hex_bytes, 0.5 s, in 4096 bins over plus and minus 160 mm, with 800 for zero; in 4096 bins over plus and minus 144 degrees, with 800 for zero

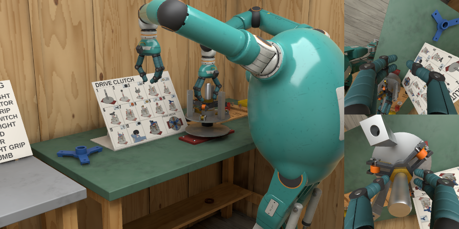R 153 424 1841, 1 100 1, -89 1 -45, 53, tips 0 -35 145, 12 34 146, -12 34 146. L -86 290 1576, 0 100 1, -88 -1 47, 19, tips 0 19 145, 12 -17 147, -12 -17 147. Base. Camera 604, 0 26 96, 100 1 0

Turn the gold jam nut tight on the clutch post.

8118027FA8017FD49994F800800800800800800800800800800800800800800800D96800800800800800800800800800800800800
